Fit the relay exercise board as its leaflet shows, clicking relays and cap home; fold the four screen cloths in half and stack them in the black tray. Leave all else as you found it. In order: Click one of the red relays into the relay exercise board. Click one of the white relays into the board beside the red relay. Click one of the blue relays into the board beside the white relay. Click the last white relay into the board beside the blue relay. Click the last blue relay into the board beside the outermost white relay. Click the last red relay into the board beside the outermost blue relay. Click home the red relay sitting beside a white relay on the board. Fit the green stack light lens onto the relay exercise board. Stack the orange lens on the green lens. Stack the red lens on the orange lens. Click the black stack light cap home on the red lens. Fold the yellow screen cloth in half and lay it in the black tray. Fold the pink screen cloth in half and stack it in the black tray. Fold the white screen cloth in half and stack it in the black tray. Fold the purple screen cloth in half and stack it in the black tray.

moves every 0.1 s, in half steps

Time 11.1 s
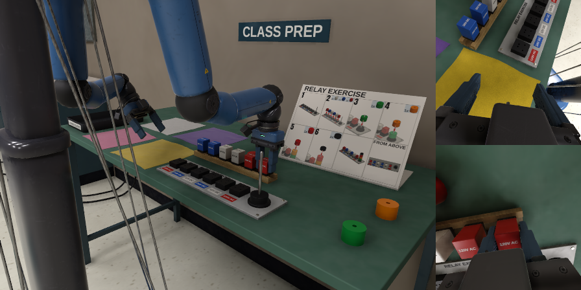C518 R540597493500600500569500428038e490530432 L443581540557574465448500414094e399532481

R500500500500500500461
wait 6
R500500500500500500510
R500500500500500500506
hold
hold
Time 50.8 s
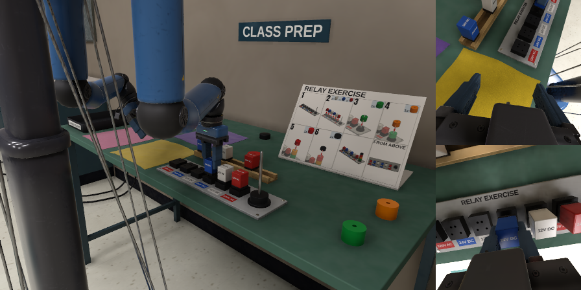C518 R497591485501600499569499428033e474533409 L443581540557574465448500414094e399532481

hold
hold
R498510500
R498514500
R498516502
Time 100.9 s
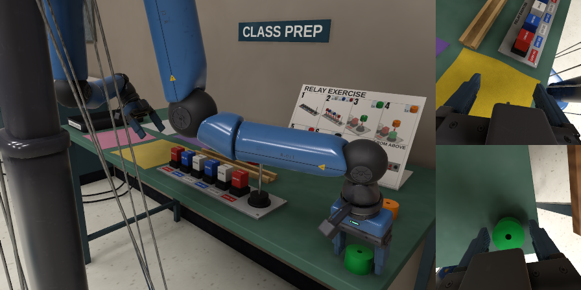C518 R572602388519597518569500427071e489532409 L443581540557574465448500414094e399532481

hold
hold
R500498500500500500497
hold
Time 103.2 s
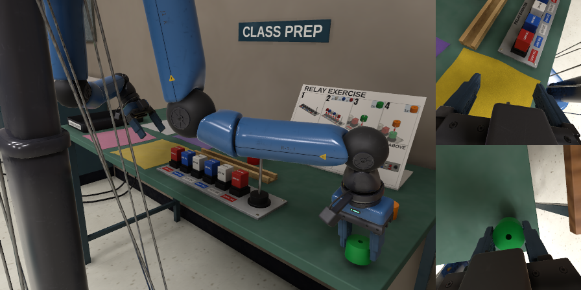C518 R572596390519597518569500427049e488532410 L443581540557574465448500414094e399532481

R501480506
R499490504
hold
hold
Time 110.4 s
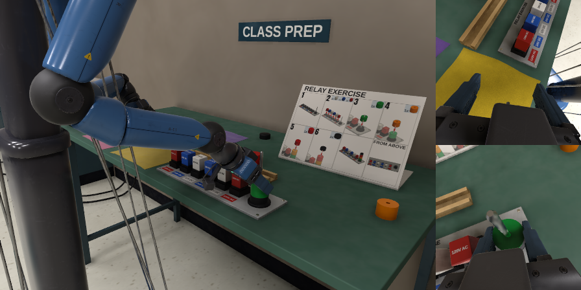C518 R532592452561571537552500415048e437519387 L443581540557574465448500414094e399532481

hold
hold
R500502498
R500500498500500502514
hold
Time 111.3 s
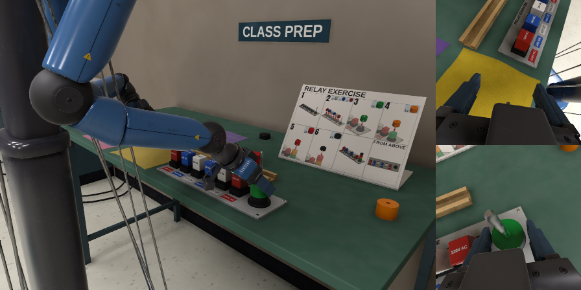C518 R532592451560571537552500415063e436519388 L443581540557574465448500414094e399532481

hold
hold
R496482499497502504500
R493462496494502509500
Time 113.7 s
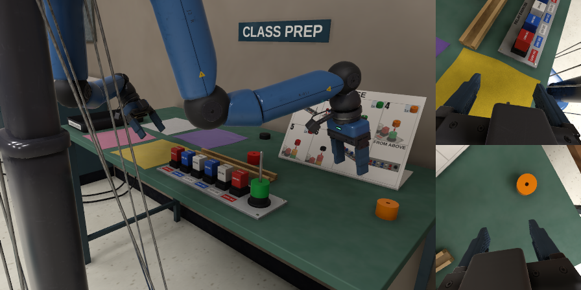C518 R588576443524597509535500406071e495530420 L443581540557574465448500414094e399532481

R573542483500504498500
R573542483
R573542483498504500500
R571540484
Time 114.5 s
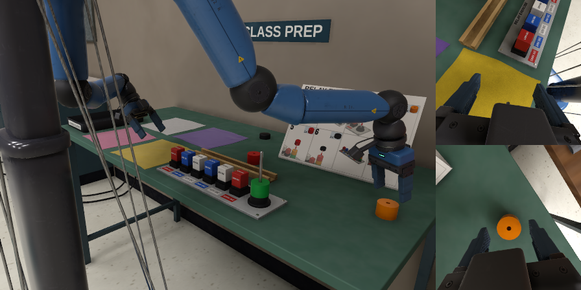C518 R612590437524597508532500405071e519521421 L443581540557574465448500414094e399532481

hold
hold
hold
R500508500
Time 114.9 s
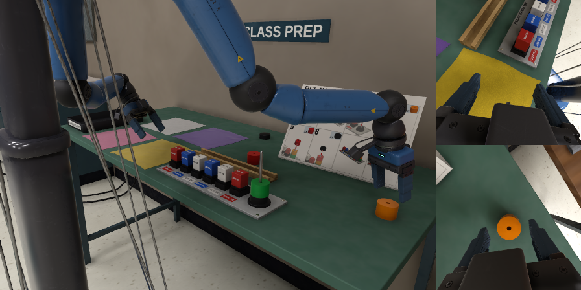C518 R612590438525597508532500405071e519521421 L443581540557574465448500414094e399532481

R500516500500500500497
R498526500
R498532500
R498534500
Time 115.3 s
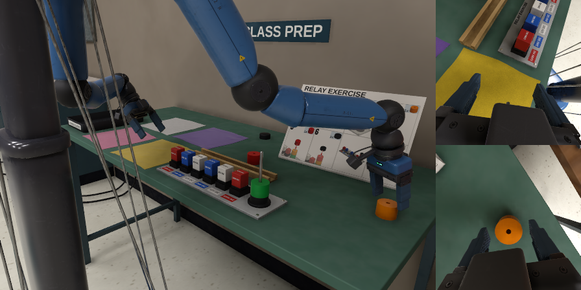C518 R611596437524597508532500405068e520521421 L443581540557574465448500414094e399532481

R500534500
R500528500500500500497
R498520500
hold
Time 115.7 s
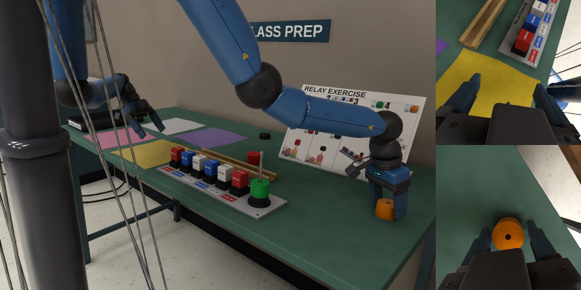C518 R611602437524597508532500405065e522519422 L443581540557574465448500414094e399532481

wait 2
R500500500
hold
R500500500500500500497
R500500500500500500496
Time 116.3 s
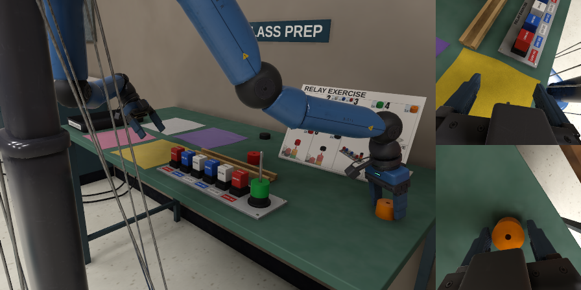C518 R611602437524597508532500405065e522519422 L443581540557574465448500414094e399532481

hold
R500498500500500500497
hold
R500498500500500500497
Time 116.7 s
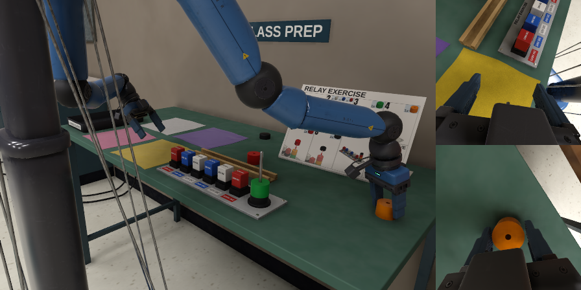C518 R611602438524597508532500405058e522519422 L443581540557574465448500414094e399532481

hold
R500500500500500500497
hold
R500500500500500500497
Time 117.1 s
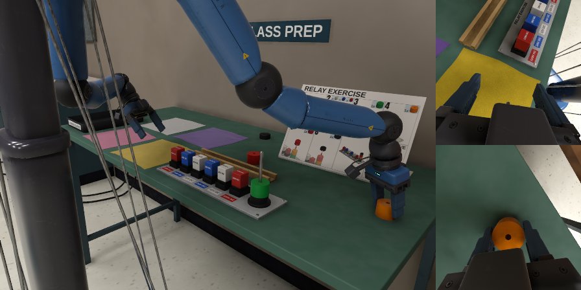C518 R611602438524597508532500405052e522519422 L443581540557574465448500414094e399532481

hold
hold
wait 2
R500482500
R498464500
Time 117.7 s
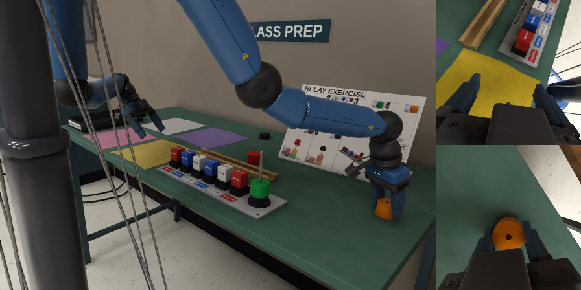C518 R612600438524597508532500405050e522520422 L443581540557574465448500414094e399532481

R492450500
R483442505
R463444509500498500500
R445456511500496500500
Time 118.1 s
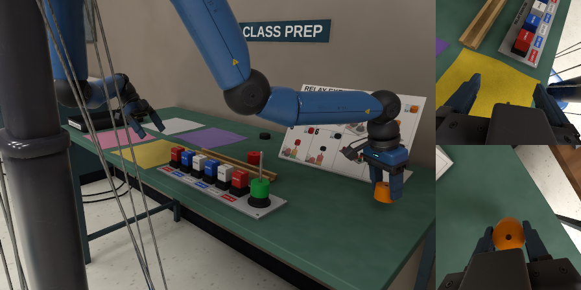C518 R607588438525597508532500405050e514524421 L443581540557574465448500414094e399532481

R436464511500496500500
R434464513500496500500
R432464514500496500500
R432466514500496500500
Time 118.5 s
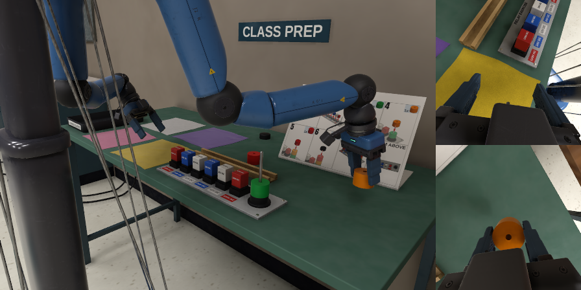C518 R593580441525596508535499406050e500529420 L443581540557574465448500414094e399532481

R432466514502496502500
R432466512502496502500
R432466514500496500500
R432466514500496500500
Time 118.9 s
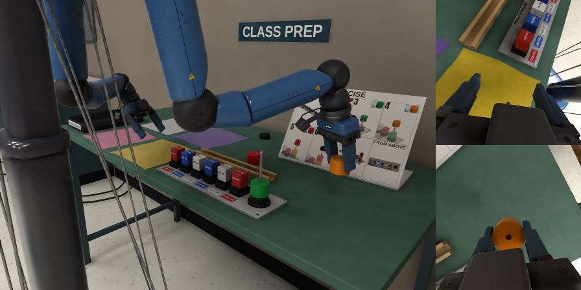C518 R578572444525596509538499407050e488532418 L443581540557574465448500414094e399532481

R432466512500494502500
R434466513
R434466515500496502500
R432466514500496500500
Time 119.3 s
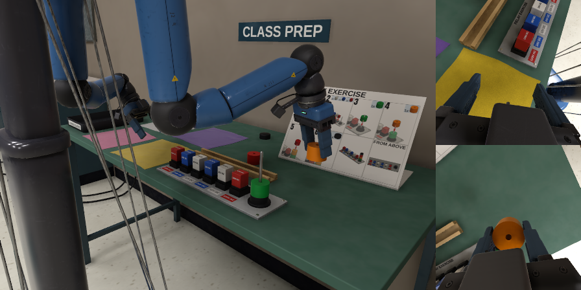C518 R563564447524597510541499409050e478533416 L443581540557574465448500414094e399532481

R432472512502496500500
R430478512502496502500
R429486509
R427492509
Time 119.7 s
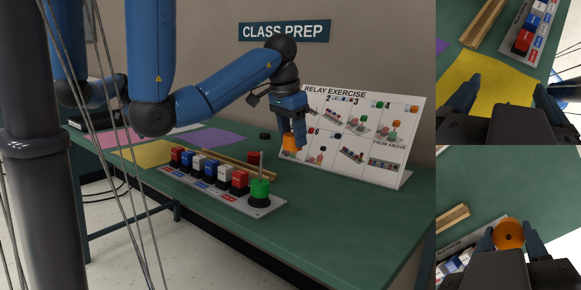C518 R548559449524597511543500410050e467532411 L443581540557574465448500414094e399532481

R425500509
R429504507
R445508507
R466510505
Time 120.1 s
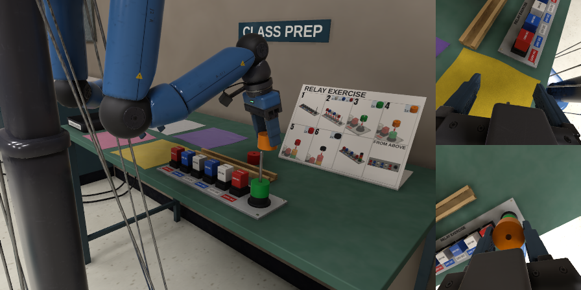C518 R533560451524597511543500410050e457530403 L443581540557574465448500414094e399532481

R485508501
hold
hold
R500500500
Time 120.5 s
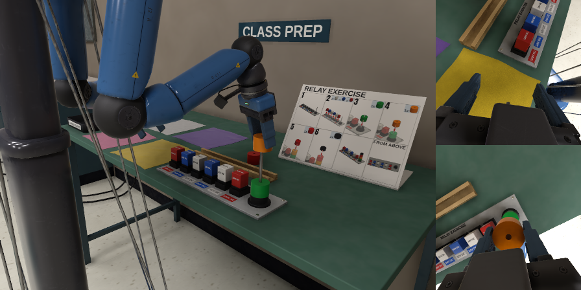C518 R531561451523597511543500410050e456530401 L443581540557574465448500414094e399532481

hold
R498502500
R500506500
R500508500
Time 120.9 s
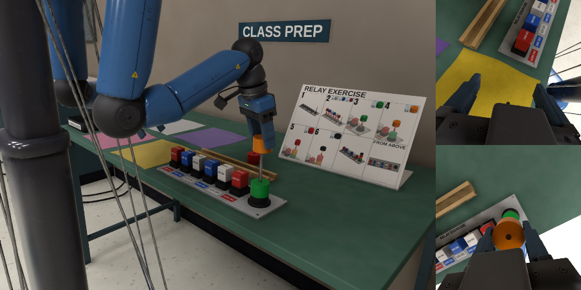C518 R531562451523597511543500410050e455529401 L443581540557574465448500414094e399532481

R500508500
R500508500
R500510500
R500514500
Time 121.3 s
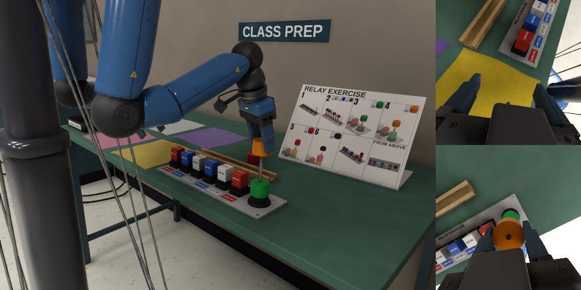C518 R531564451523597511543500410050e455529400 L443581540557574465448500414094e399532481

R500518500
R500524500
R500528500
R502530500
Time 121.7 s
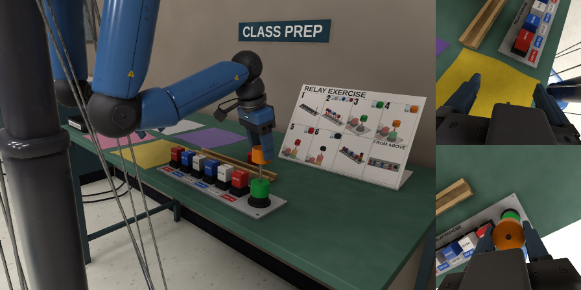C518 R531570451523597511543500410050e454529400 L443581540557574465448500414094e399532481

R502528500
R502530500
R502530500
R502530500
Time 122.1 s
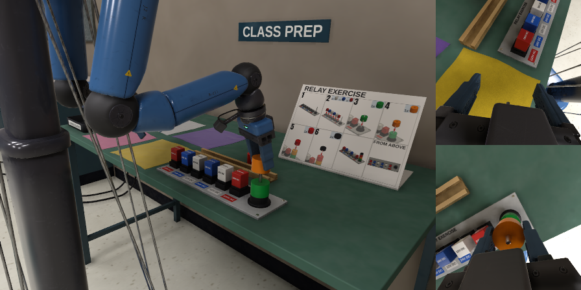C518 R531576451523597511543500410050e453529399 L443581540557574465448500414094e399532481

R500532500
R500532500
R500528500500500500497
R500520500500500500496
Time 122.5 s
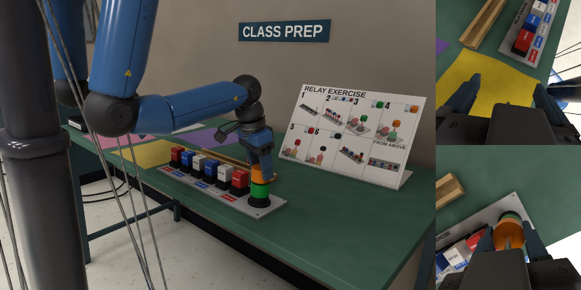C518 R531583451523597511543500410050e452528399 L443581540557574465448500414094e399532481

R500514500500500500508
R500510500
R500506500
R500508500
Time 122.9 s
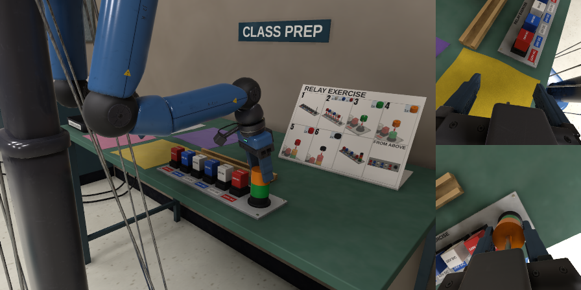C518 R531584451524597511543500410050e452528399 L443581540557574465448500414094e399532481

hold
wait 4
R500502500
R500500500500500500514
hold
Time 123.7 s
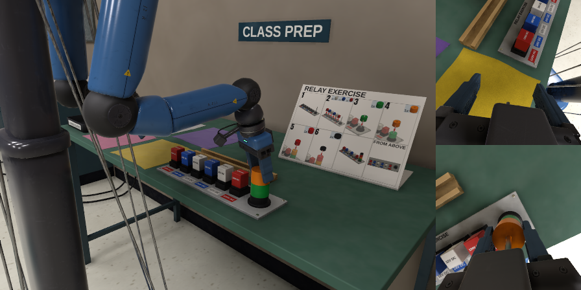C518 R531585451524597511543500410049e452528398 L443581540557574465448500414094e399532481

hold
hold
hold
hold
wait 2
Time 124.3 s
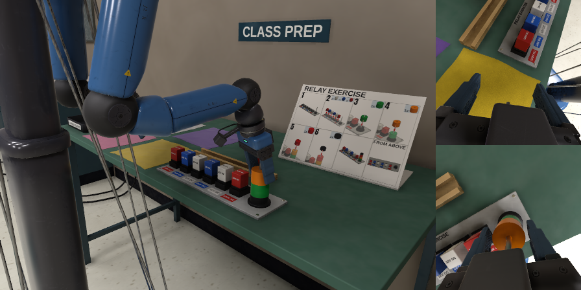C518 R531585451524597511543500410063e452528398 L443581540557574465448500414094e399532481

R500480500
R500458500
R502436500
R502420502
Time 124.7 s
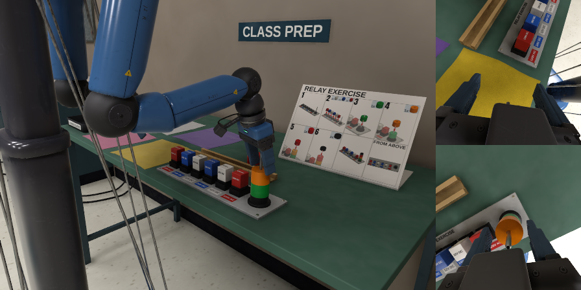C518 R531576451524596511543500410063e453528399 L443581540557574465448500414094e399532481

R502418509
R502430519500498500503
R505462544500492500500
R507494573498488502500
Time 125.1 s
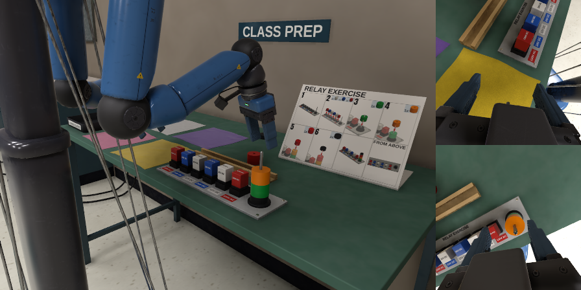C518 R532562456524596512545500411066e459530402 L443581540557574465448500414094e399532481

R508510588498486502500
R508512590500486500500
R506514589502488500500
R506514589502488500503
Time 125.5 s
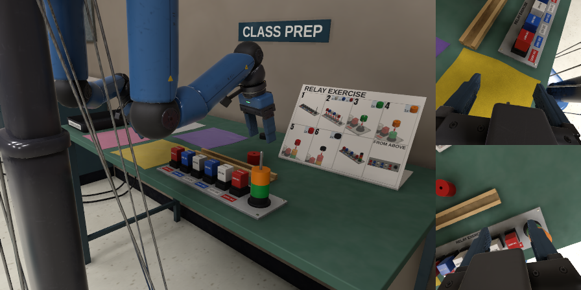C518 R533565476522597513554499416066e471533410 L443581540557574465448500414094e399532481

R506514587502486500500
R505518585502486500500
R505526585502486500500
R503532582500488500500
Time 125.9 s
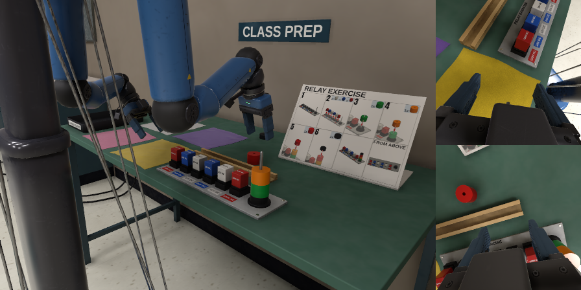C518 R535569495520597516562500421069e480532422 L443581540557574465448500414094e399532481

R503536580500488500500
R502540576502488500500
R500546576502490500500
R501548574502490500500
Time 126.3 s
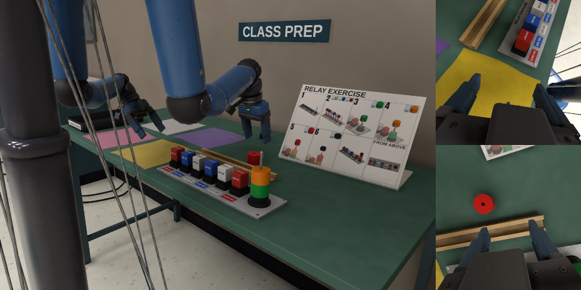C518 R535578512519597517568499427069e485530433 L443581540557574465448500414094e399532481

R503548574502488500500
R503546572500488500500
R502538560500492500500
R500528541502494498500
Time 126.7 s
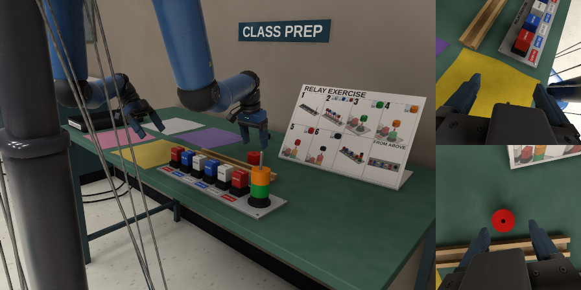C518 R535588528517597518574499432069e490526446 L443581540557574465448500414094e399532481

R500514518
R501502504
hold
hold
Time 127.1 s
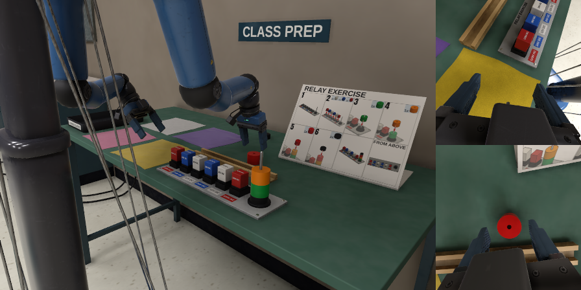C518 R535590530518597519575500434069e491525447 L443581540557574465448500414094e399532481

R500508498
R500518500500500502497
R502528500
R502532502
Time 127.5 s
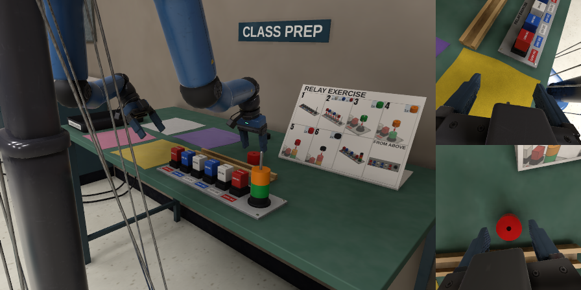C518 R536593530517597519575500434069e491525448 L443581540557574465448500414094e399532481

R500534500
R500532500
R500528500
R500520500
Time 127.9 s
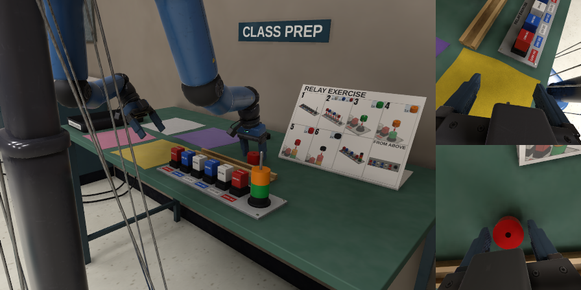C518 R536601530517597519575500434066e492524450 L443581540557574465448500414094e399532481

hold
R500502500500500498497
hold
R498500498500500500500
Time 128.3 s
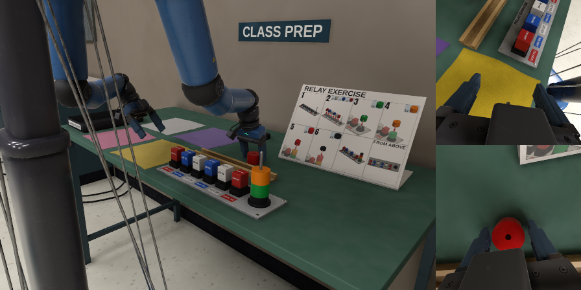C518 R536602531518597519575500434066e492524450 L443581540557574465448500414094e399532481

hold
hold
hold
hold
R500498500500500500497
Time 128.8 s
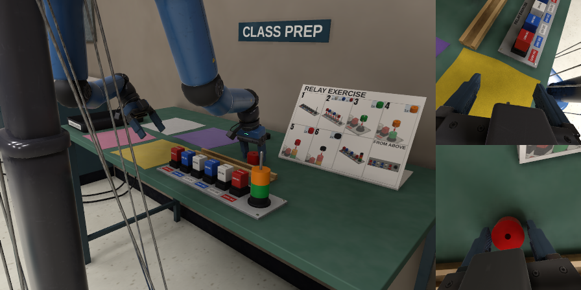C518 R536602530517597519575500434063e492524450 L443581540557574465448500414094e399532481

R500498500500500500496
R500500500500500500497
hold
R500500500500500500497
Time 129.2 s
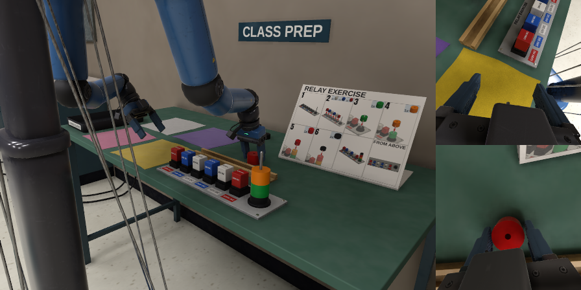C518 R536602530517597519575500434057e492524450 L443581540557574465448500414094e399532481

hold
R500500500500500500497
hold
R500498500500500500497
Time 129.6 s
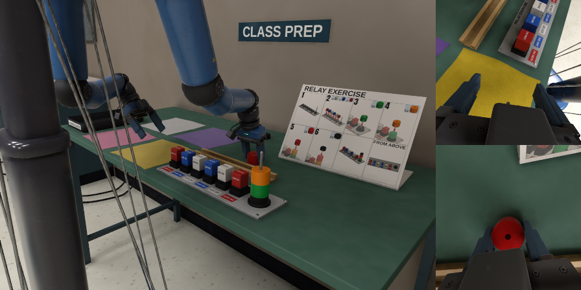C518 R536602530517597519575500434051e492524450 L443581540557574465448500414094e399532481

hold
R500500500500500500497
R500500500
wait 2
R500482500
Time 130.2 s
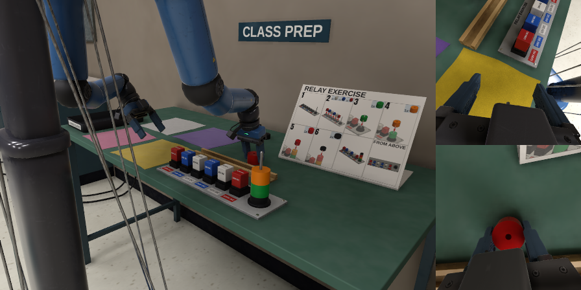C518 R536602531517597519575500434049e492524450 L443581540557574465448500414094e399532481

R500464498
R500450492
R499440484500502500500
R497446465500506500500
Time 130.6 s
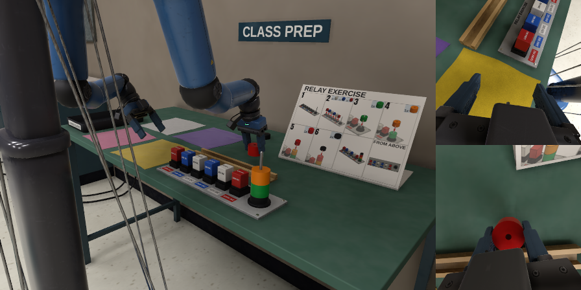C518 R536592529517597519574500433049e490526446 L443581540557574465448500414094e399532481

R497456446500512500500
R497462436500514500500
R498464434500514500500
R498466432498512500500
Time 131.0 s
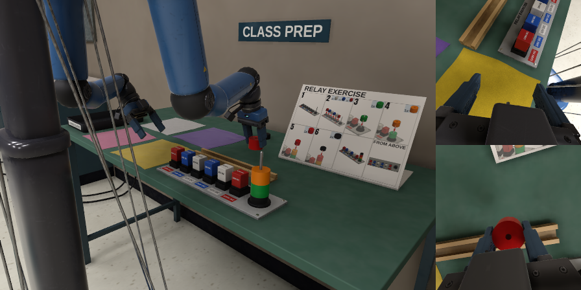C518 R535582516519596518568500426049e486530435 L443581540557574465448500414094e399532481

R498464434498512500500
R498464434500514500500
R498466432500514500500
R498466432498514500500
